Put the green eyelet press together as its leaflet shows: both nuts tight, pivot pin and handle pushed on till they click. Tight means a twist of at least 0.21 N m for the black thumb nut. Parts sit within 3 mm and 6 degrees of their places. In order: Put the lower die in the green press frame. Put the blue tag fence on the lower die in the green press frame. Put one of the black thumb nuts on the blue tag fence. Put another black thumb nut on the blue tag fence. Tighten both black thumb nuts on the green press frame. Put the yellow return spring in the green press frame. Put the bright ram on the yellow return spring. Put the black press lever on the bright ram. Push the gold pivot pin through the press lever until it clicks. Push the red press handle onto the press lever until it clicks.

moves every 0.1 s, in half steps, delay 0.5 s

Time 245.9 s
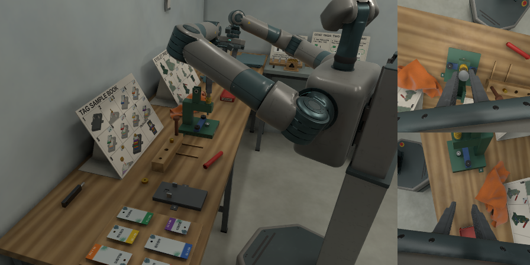C530 R537633629485597479418500557040e626599639 L514638575500600499506499400027e491563494

hold
L499496497
L499478497
L500460493503496499492
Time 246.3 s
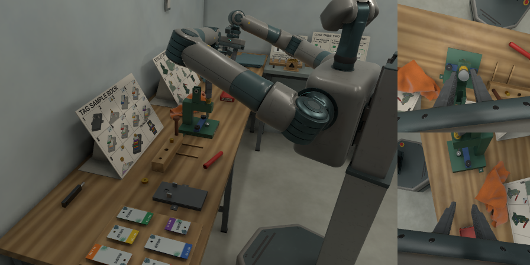C530 R537633629485597479418500557040e626599639 L514642575500600499506499400042e490565494

L495450471503482499500
L489452441503464499500
L480468407502442497500e466464411
L475484381503426495500e458466386
L472496364503416495500e455470368
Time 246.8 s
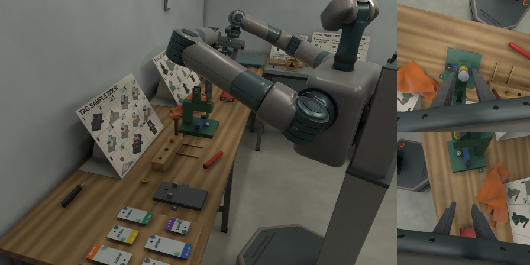C530 R537633629485597479418500557040e626599639 L514641575501600499506499400042e490564494

L471502357503412495500e458476360
L470504356503410495500e463480356
L470506356501410494500e469484353
L470504356503410495500e477486351
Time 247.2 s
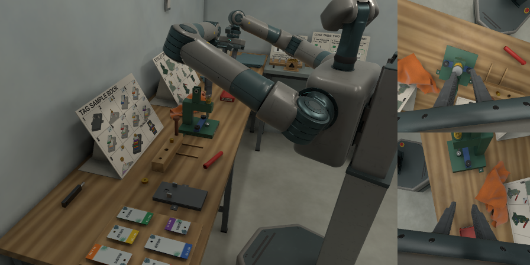C530 R537633629485597479418500557040e626599639 L512634567501600501525500403034e486558482

L467504357503410495500e485490347
L464500357503408495500e493494345
L462500358505408496500e500500342
L462500358504408498500e507506342
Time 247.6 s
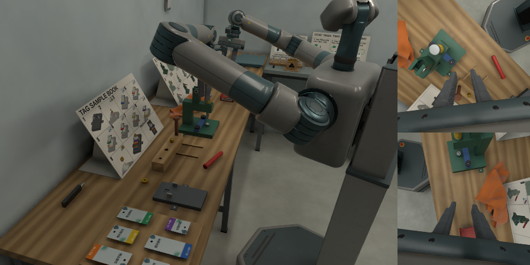C530 R537633629485597479418500557040e626599639 L507635546502600504566502425034e480554460

L460500357504410498500e514512341
L460498357503410499500
L459498359504410500500
L458500360503410502500
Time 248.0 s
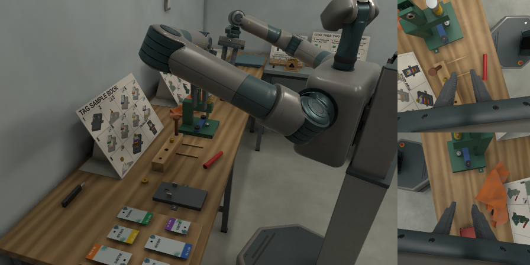C530 R537633629485597479418500557040e626599639 L502635525502600508593501463034e478552436

L453502364503410502500
L443508377503410502500
L429514392501410503500
L408524414500408504500e514558436
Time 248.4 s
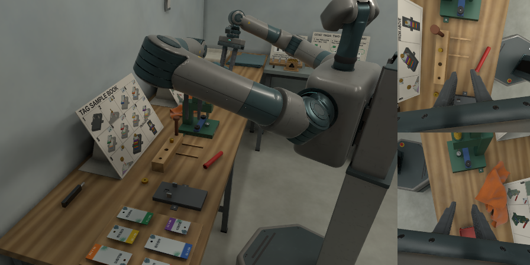C530 R537633629485597479418500557040e626599639 L495635504499599511599500510034e481554411

L389532435499408506500
L374540452497408508500e490544494
L366544461497410508500e482540510
L362546463497410508500
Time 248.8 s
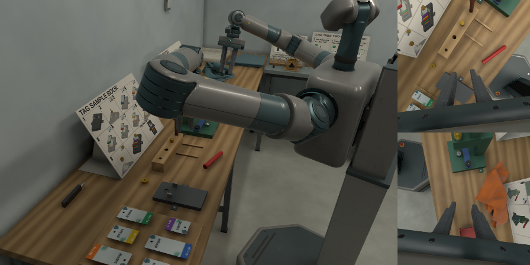C530 R537633629485597479418500557040e626599639 L488636484493599512584500555034e486563389

L362546463497410508500
L361548465497408508500
L361546465496408510500
L363548466496408510500e466522554
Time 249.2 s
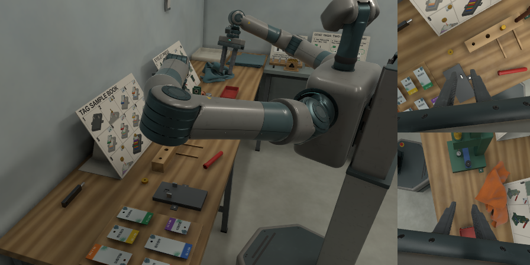C530 R537633629485597479418500557040e626599639 L471641474487599506549501587034e486571385

L363546466496410510500
L365546467497410508500
L365546467497410508500
L365546467496410510500
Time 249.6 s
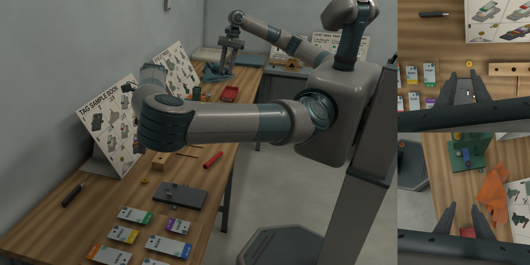C530 R537633629485597479418500557040e626599639 L451648468483599498503503600034e483574388

L373544470496414510500
L407532479497436508500
L445518489
hold
